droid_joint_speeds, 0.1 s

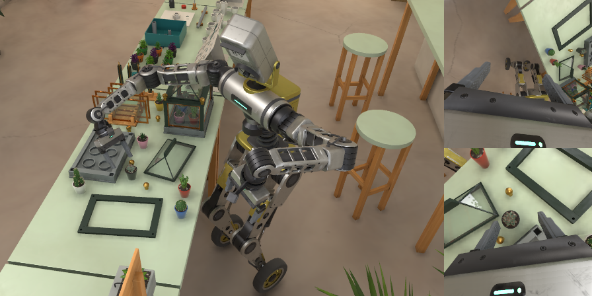R joints 74 50 -85 63 -59 81 -98, 500 -274 105, -14 57 -81, 97 24 0, 80. L joints -34 118 50 83 -54 100 -163, 419 375 382, 0 -26 -97, 0 -97 26, 110. Torso joints 395. Base. Camera 994 979 1315, -48 -58 -66, -79 61 4

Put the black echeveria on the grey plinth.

[0.02, -0.28, -0.04, -0.57, -0.11, 0.54, -0.89, 0.27, 0.00, 0.00, 0.00, 0.00, 0.00, 0.00, 0.00, 0.00, 0.000, 0.000, 0.000, 0.00]
